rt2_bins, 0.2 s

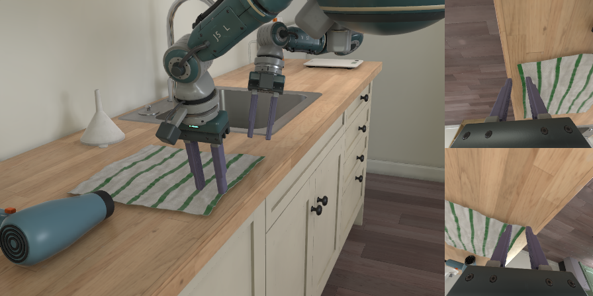R 227 116 961, -10 37 -93, -82 -55 -13, 30. L 108 405 967, 10 -25 -96, 95 31 2, 30. Camera -398 922 1280, 64 -69 -33, -74 -67 -3

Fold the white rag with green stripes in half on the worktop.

0 116 138 123 135 143 106 160 129 128 121 128 127 128 160
